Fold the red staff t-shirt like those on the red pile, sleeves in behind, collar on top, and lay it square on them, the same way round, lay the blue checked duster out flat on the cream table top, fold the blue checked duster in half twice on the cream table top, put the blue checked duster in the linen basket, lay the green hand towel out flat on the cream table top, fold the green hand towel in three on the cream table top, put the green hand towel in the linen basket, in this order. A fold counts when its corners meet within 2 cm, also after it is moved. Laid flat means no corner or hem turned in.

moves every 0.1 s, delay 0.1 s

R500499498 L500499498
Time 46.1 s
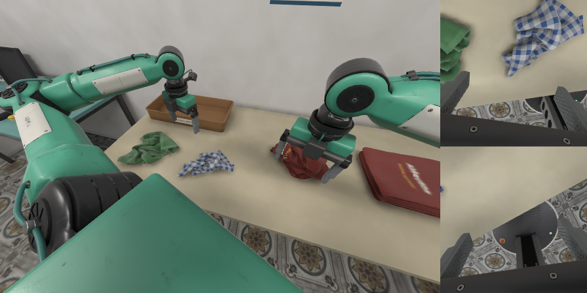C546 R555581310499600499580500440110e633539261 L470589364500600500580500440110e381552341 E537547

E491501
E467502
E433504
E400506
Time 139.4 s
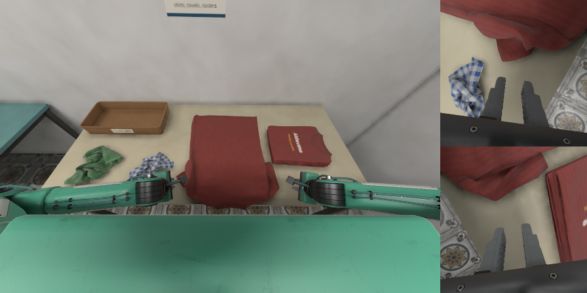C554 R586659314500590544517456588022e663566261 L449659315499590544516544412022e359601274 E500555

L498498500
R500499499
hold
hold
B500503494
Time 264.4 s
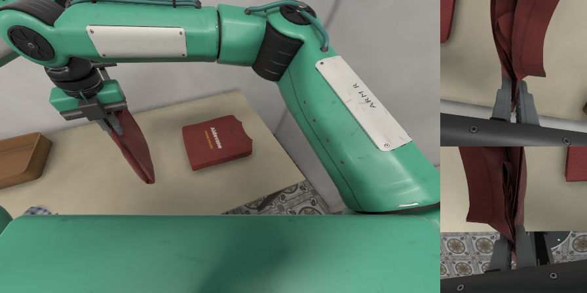C555 R434576315490599495589511545007e528528327 L410576363490599495411489455007e356541289 E500555

B532474465
B526480473
B518487481
L499499497501500499500 B509493490
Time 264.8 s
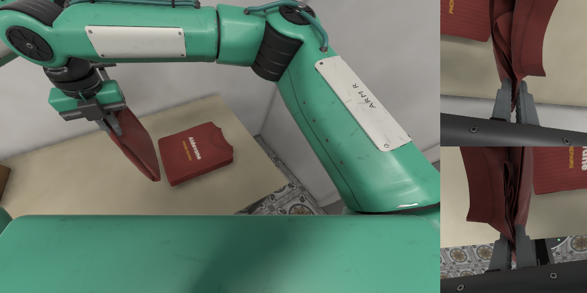C555 R434576315490599495589511545007e529528328 L409575363490599495411489455007e357541291 E500555

hold
hold
hold
hold
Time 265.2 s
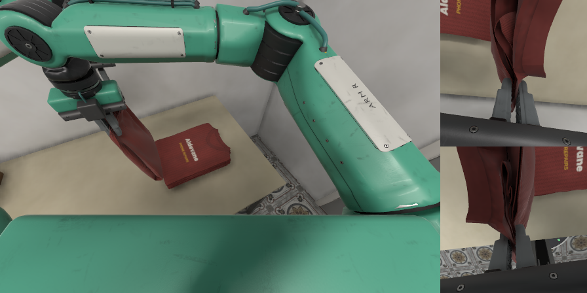C555 R434576315491599496589510545007e532528330 L409575363491600496411490455007e359541294 E500555

hold
hold
hold
hold
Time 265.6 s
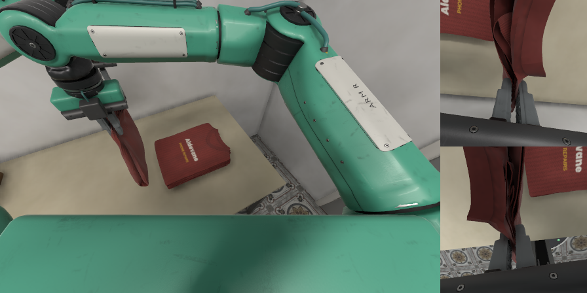C555 R434576316491599495589511545007e532528329 L410576364491599496411490455007e359541294 E500555

hold
hold
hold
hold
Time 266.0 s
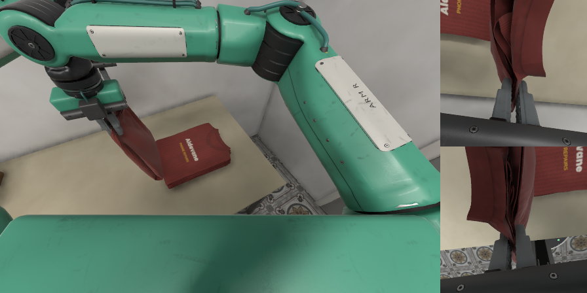C555 R434576316491599496589510545007e532528330 L410576364491600496411490455007e359541294 E500555

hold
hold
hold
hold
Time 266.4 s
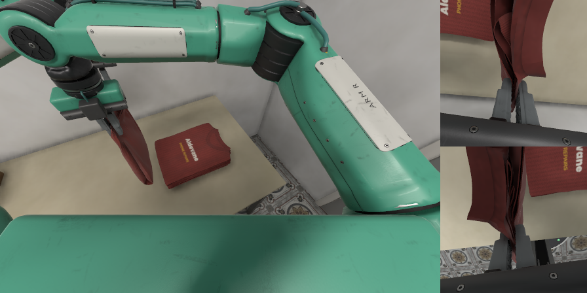C555 R434576316491599496589510545007e532528330 L410576364491599496411490455007e359541294 E500555

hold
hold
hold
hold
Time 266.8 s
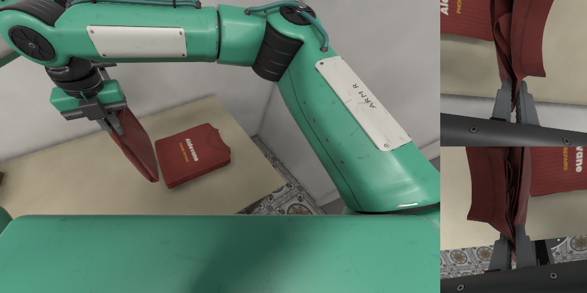C555 R434576316491599496589510545007e532528330 L410576364491599496411490455007e359541294 E500555

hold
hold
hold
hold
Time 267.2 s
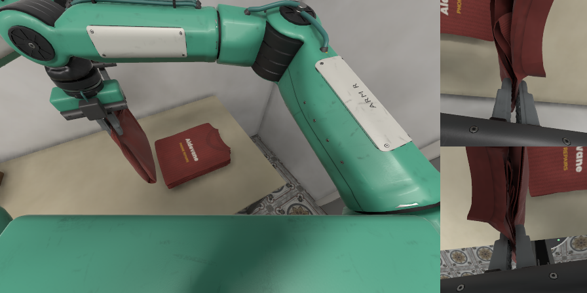C555 R434576316491599496589510545007e532528330 L410576364491599496411490455007e359541294 E500555

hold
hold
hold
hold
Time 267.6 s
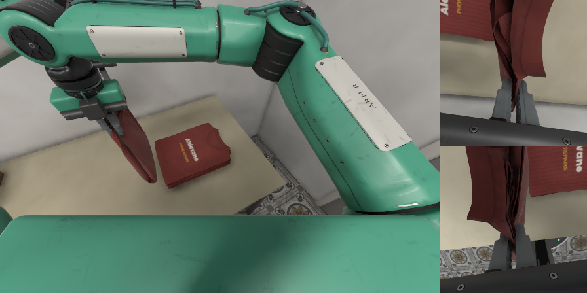C555 R434576316491599496589510545007e532528330 L410576364491599496411490455007e359541294 E500555

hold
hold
R503500498 L503500498
R506502497 L506502498
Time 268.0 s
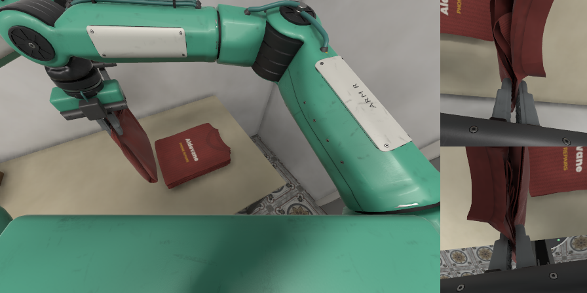C555 R434576316491599496589510545007e532528330 L410576364491600496411490455007e359541294 E500555

R508504497500501501500 L509503497499501501500
R510505497499501502500 L510504497499501502500
R510505497 L511505497
R510504497 L511505497499501501500
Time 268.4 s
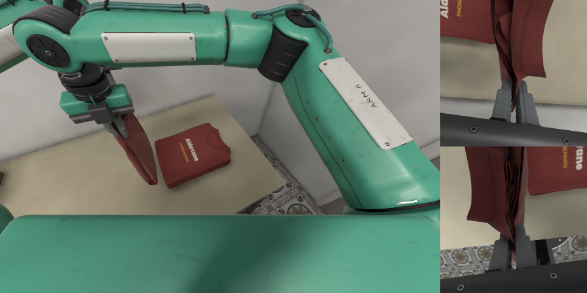C555 R437578315489599495589512544007e535529331 L413578363489599495411488455007e360541296 E500555

R509504496499500501500 L510505496
R508504496 L508504496500500501500
R507503498 L507503497500500501500
R506502498500501500500 L506501498499501501500
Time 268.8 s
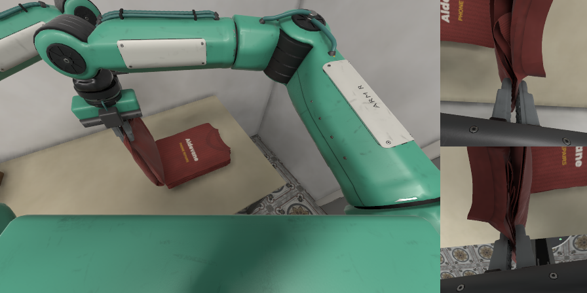C555 R441580314488599494588514545007e539531333 L416580362488599494411487455007e361542297 E500555

L504500499
hold
R501499498
hold
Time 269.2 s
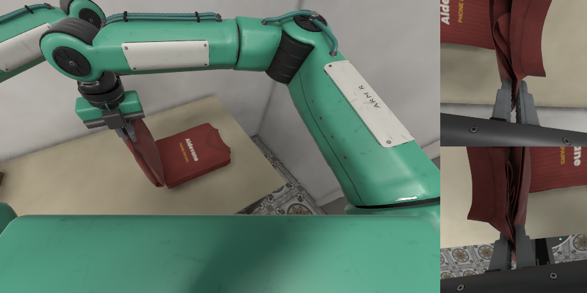C555 R441581314488599494589513544007e540532333 L417581362488599493411486456007e362542298 E500555

R501499499500500501500 L502499498
R504502500 L504501499500500501500
R507505501499500502500 L506505501500500502500
R509509503498500503500 L509509503499500503500e509494510
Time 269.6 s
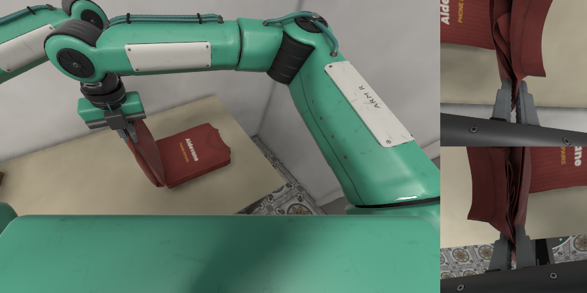C555 R442582314487599494589514544007e541532334 L418582362487599493411485456007e362542299 E500555

R511512504498501504500 L511512504498500504500e511491512
R513513504498501504500 L513511505498501504500e513493514
R514511505498500505500 L514511505498501504500
R514510505498500504500 L514509505498500504500
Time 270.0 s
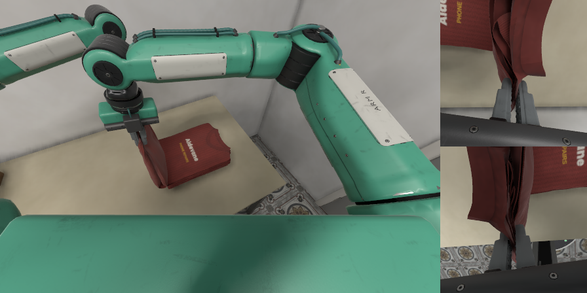C555 R446587316482598491588521543007e548537336 L422587365482598491412479457007e366539303 E500555

R515508506498500504500 L515508505498500504500e517495517
R515508506498500504500 L515508505498500504500e518490516
R516508505498500504500 L516507506499500504500e519491516
R516508505498500504500 L516507506499500504500
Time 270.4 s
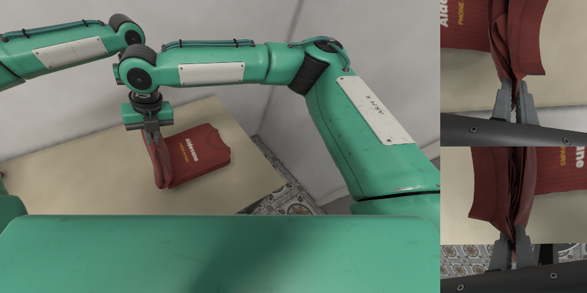C555 R452591319476596488586527543007e557543338 L428592367476596487414473457007e373537310 E500555

R516508506498500504500 L515507506498500504500
R515508506498500504500 L515508506498501504500e520498516
R515509506499501504500 L515509506498501504500e522491515
R514510505499501504500 L515509505499500504500e521494514
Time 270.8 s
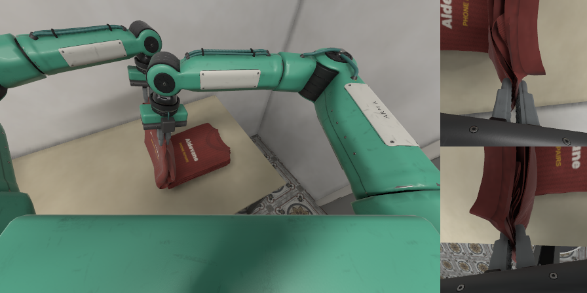C555 R458595322470594485584533542007e567548339 L434595371470594485415467458007e380536316 E500555

R514511505498500503500 L514510505499500503500e520500514
R513511505498500503500 L514511505499500503500
R513511505499500503500 L513511505498500503500
R514512505499500503500e519510498 L513512504498500503500
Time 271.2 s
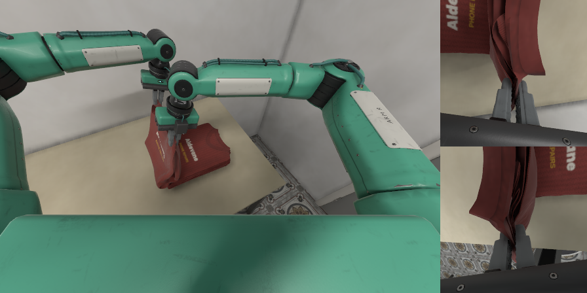C555 R464600325466592483583538541007e575554339 L440600373466592483417462459007e388534321 E500555

R514512505498500503500 L514512505499500503500
R514511505498500503500 L514511505499500503500
R514511505499500503500 L513510505499501503500
R514512505499500503500 L513512504499501504500
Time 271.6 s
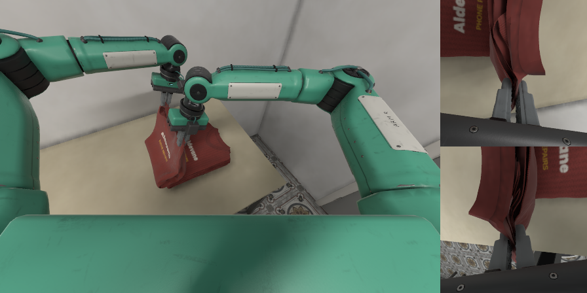C555 R469605328462590481581543540007e583557338 L445605376462591481419458460007e395537326 E500555

R513512505499500503500 L513511505499500504500e524505513
R513511504498500503500 L513511505498500503500
R513512504498500503500 L513512505498500503500
R513513504498500504500 L513513504499500503500
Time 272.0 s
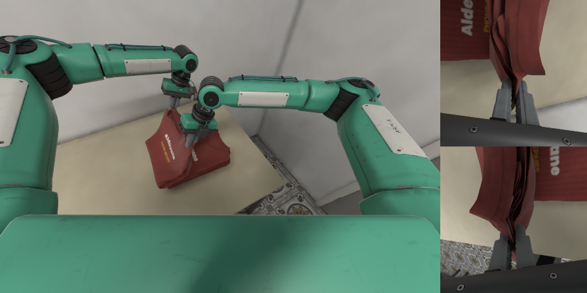C555 R475611330458588479579547539007e590564336 L451612379458588479421453461007e404540331 E500555

R513512506499500504500 L512512505499500503500
R513512505499500503500 L512511505499500503500
R512512504499500503500 L512511504499500503500
R512512504498500503500 L512512504499501503500
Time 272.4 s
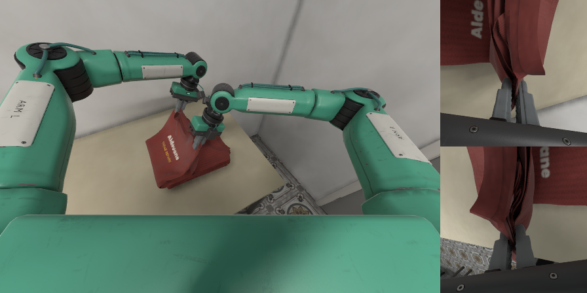C555 R480617333454586477577551538007e597570333 L456617381454586477423449462007e412544334 E500555

R512512505498500503500 L512512504498501503500
R511512505499500503500 L512512504498500503500
R510511504499500503500 L511511504499500503500
R508508503 L508508503499500503500
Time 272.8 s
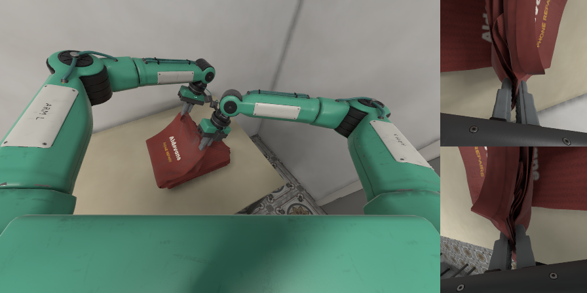C555 R485623335450583475574555537007e603575330 L461623384450583475425445463007e420549337 E500555

R506505502499501502500 L505505501
R503503500 L503502500500500501500
hold
hold
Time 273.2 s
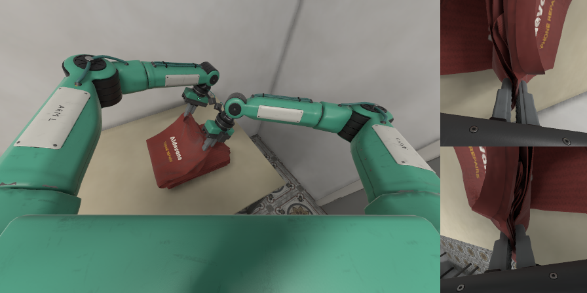C555 R487625336448582475573558536007e606578328 L463625385448582474427442464007e425552338 E500555

L499499499
hold
hold
hold
R499499499 L499499499
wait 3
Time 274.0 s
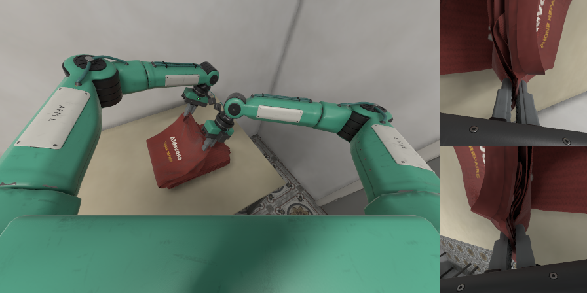C555 R487625336448582475573557536007e606578328 L463625385449582475427443463007e426552338 E500555

hold
R499499499 L499499498 B501499500
R497499498 L497499498 B501497500
R496499497 L496499497e500499500 B502496500
R495499496 L495499496e499498500 B502495500
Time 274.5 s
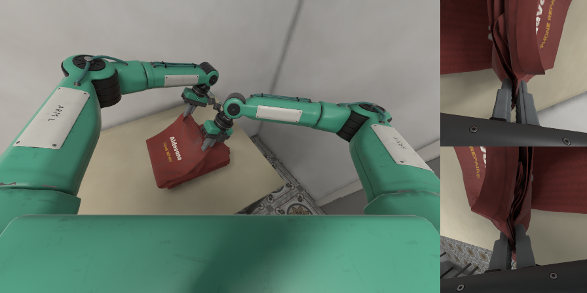C555 R486625336449582475574557536007e605578328 L462625385449582475427443463007e425552338 E500555

R494499496 L494498496 B503494500
R492499496 L492499495 B503493500
R491499495 L491499495 B504492500
R490499494 L490499494 B505490500
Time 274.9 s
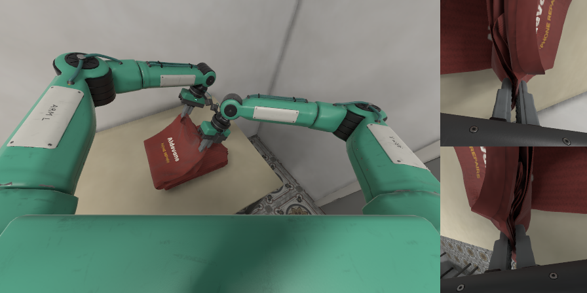C555 R483625335448582475573557536007e603578329 L459625383449582475427443463007e422550337 E500555

R490499494 L489499494 B505489500
R489499494 L490499493 B505488499
R488499493 L488499492 B506488499
R487499492 L487498492 B507487500
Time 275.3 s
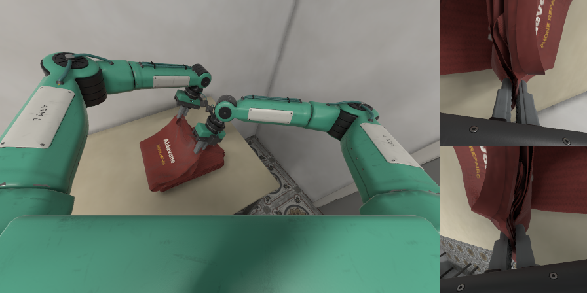C555 R478625333449582475574557536007e599578330 L454625381449582475427443463007e416550336 E500555

R486499492 L486499493 B507486500
R486499492e487500504 L486499493 B507486500
R487499492e485497505 L486499492 B507486500
R486499492e486500504 L486499491e489496496 B507485500
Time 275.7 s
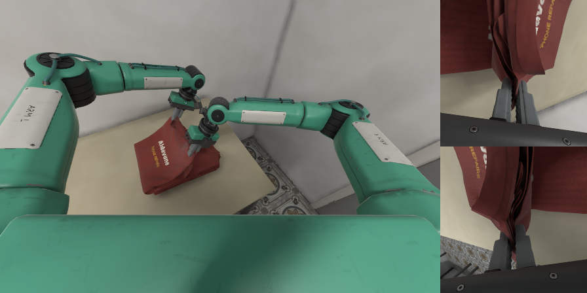C555 R472625330448582475573557536007e593579332 L448625378449582475427443463007e410549334 E500555

R485499492e486503503 L485499491 B507484500
R485499491e485502503 L486498491 B507485500
R486499491 L485499491 B507485499
R485499492 L485499492 B507485499
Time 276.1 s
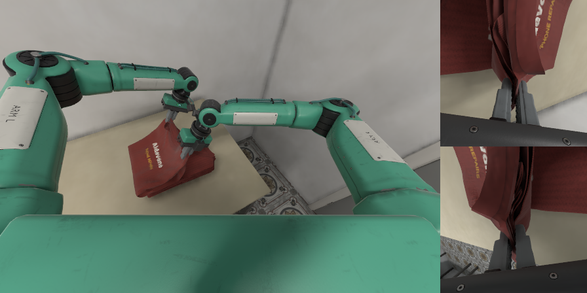C555 R466625326449582475574557536007e587578334 L442625375449582475427443463007e403547332 E500555

R485499492 L485499492 B507485500
R486499492 L487498492 B507486500
R487499492 L486498492 B507486500
R488500492 L487499493 B506486500
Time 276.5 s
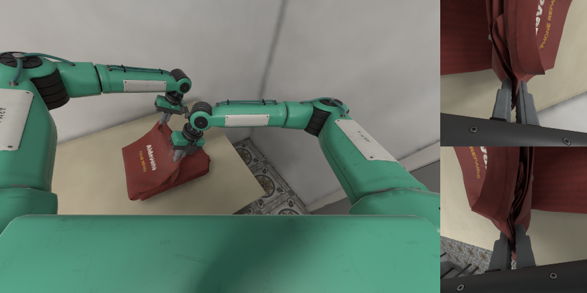C555 R459625323449582475574557536007e581579335 L436625372449582475427443463007e397547329 E500555

R488500493 L488499493 B506487500
R489499493 L490498493 B506488500
R490499494 L490498494 B505489500
R491499494 L490499494 B504490500
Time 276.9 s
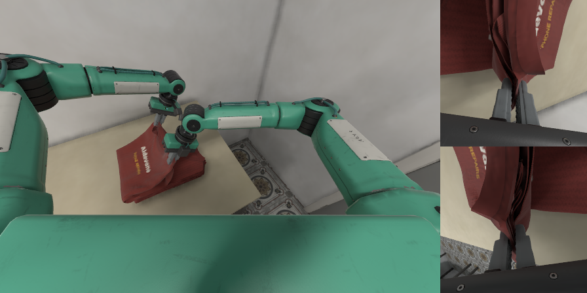C555 R454625321449582475574557536007e576579336 L430625369449582475427443463007e392546326 E500555

R492499494 L491499494 B504491500
R493499495 L493499495 B504492500
R494499496 L495499496 B504493500
R495499497 L496499496 B503495500
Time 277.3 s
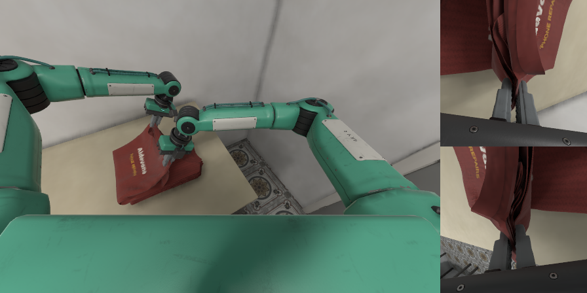C555 R451625319449582475574557536007e572579336 L426626367449582475427443463007e389546324 E500555

R497499497 L497498497 B502496500
R498499497 L497498497 B501497500
R499498497
hold
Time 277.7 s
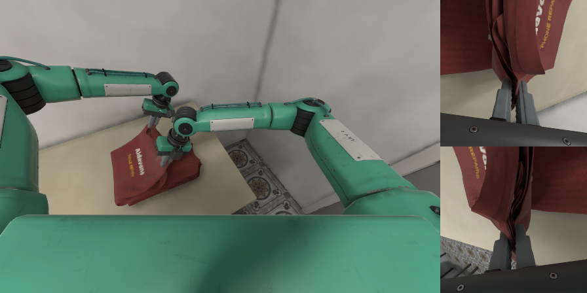C555 R449625318449582475574557536007e571580336 L425625366449582475427443463007e388546323 E500555

hold
hold
R504501500500500501500 L504501500500500501500
R507503501499500502500 L507503501499500502500
R510506503498500503500 L510505503498500503500
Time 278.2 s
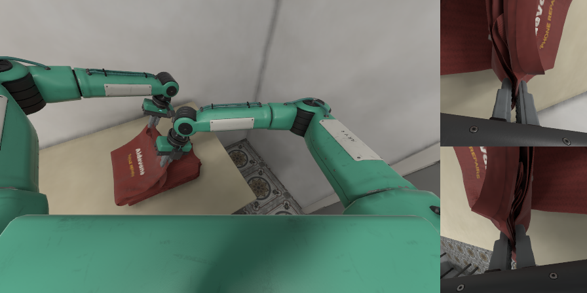C555 R449626318448582475573557536007e571580336 L425626367449582475427443463007e388546324 E500555

R512507504498500504500 L512506504498500504500
R513508504498500504500 L512507504498500504500
R513508504499500504500 L512507504499500504500
R511508504499500504500 L512507504499500504500
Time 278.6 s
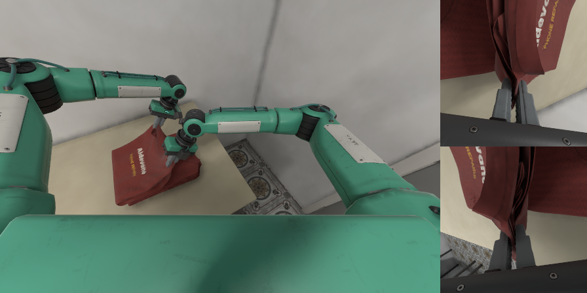C555 R454629320445579472571562534007e577584334 L429629369445578472430438465007e395549328 E500555

R512508503498500504500 L512507504498500504500
R512508504498500504500 L512508503498500504500
R512508504498500504500 L512508503498500504500
R511508504498500504500 L511508504498501504500
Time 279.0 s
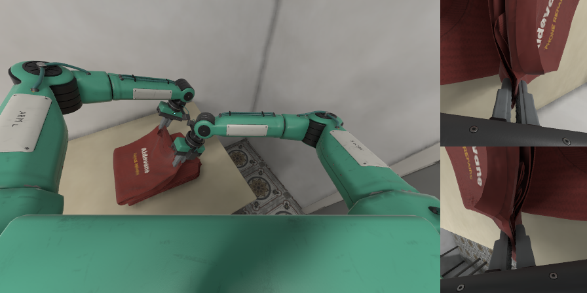C555 R458633322440575471567567533007e584589331 L434633371441575470433433467007e403552332 E500555

R511509503498500504500 L510509504498501504500
R510510503498500504500 L509509503498500504500
R509511503498500504500 L509510503498500504500
R508512502498500505500 L508511502498500505500
